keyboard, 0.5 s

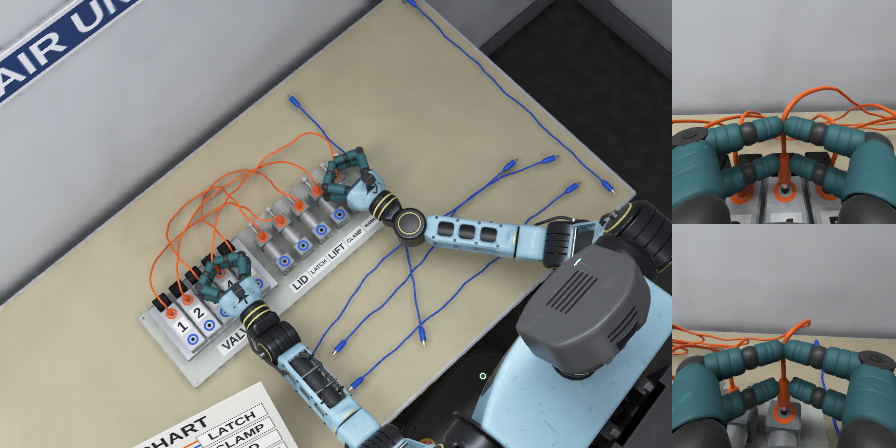R -86 1599 688, -74 5 67, 67 -1 74, 0, tips 19 -6 109, 19 7 109, -19 11 108, -19 -12 108. L -321 1600 482, -64 2 77, 77 2 64, 0, tips 19 7 108, 19 -8 108, -19 -11 108, -19 12 108. Base. Camera 1703, -4 94 33, 100 4 0

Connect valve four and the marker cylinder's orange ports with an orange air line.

R> f10 L> f9
